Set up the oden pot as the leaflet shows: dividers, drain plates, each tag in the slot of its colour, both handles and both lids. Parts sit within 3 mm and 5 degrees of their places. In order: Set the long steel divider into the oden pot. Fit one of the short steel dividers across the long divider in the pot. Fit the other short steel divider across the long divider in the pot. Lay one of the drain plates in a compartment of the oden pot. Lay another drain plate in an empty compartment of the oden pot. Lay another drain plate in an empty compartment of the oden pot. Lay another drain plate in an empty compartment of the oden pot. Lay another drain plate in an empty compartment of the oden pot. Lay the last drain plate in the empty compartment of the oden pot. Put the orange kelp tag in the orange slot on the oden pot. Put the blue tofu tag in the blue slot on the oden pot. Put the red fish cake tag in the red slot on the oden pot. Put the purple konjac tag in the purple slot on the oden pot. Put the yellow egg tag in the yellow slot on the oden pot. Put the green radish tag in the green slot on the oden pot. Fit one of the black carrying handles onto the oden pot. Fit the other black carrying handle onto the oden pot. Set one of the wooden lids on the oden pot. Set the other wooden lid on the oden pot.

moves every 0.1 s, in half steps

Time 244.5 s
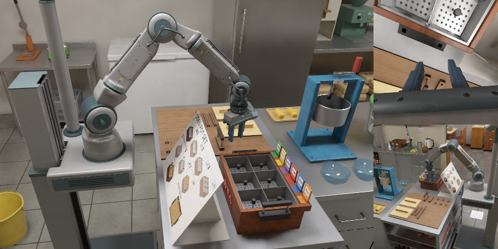C532 R551679515500600500416500445042e479568519

R476508595501536502500e478504559
R476510595500536500500
R478512594500536500500
R477514592500536500500
R477518592501534502500
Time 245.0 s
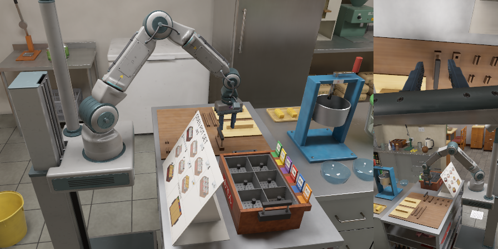C532 R545682540500600500403500475042e474570534

R479522588501528502500
R482530571500520500500
R486532554500512500500
R492530530
R498524511
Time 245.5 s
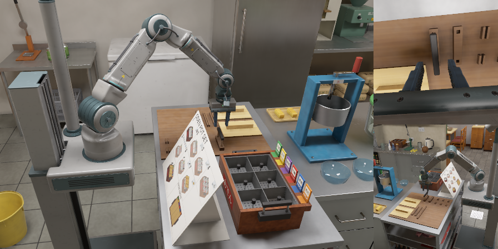C532 R541689554500600500401500488042e473575544

R500514500
hold
hold
R500514500
R503532500
R503546500
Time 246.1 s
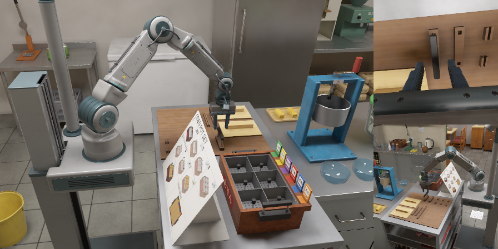C532 R542694554500600500401500488042e475578545

R500546500
R499536498
R500524500
R500512500
R500504500
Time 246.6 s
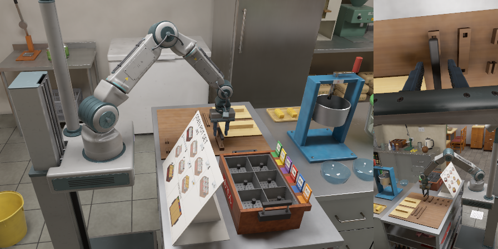C532 R542702554500600500401500488042e478582547

hold
hold
R500500500500500500460
R500500500500500500460
R500500500500500500460
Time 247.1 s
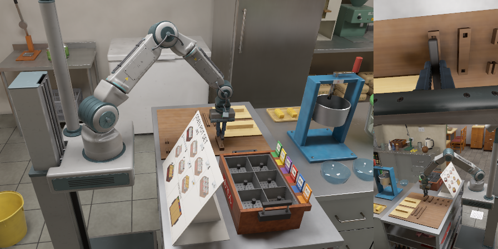C532 R542702554500600500401500488013e478582547

hold
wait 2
R500490500
R499474498
R503460493500496500500
R506452484500488500500
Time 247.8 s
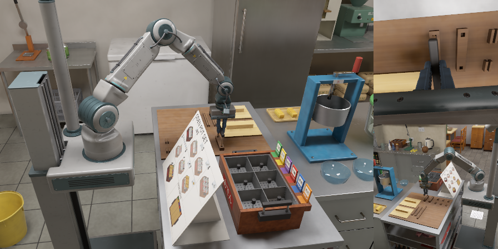C532 R542696554500600500401500486013e476580546

R512456475500476500500
R513464469500468500500
R513472469500464500500
R513476466500462500500
R515480465500462500500
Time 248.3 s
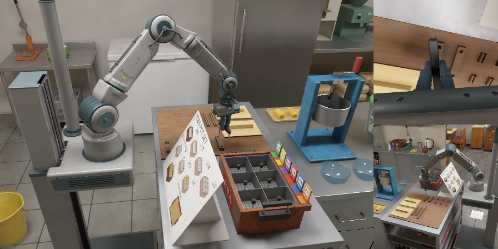C532 R545688546500600500410500457013e476574538

R515482465500462500500
R515482465500462500500
R515482465500462500500
R516482464500464500500
R515484462500464500500
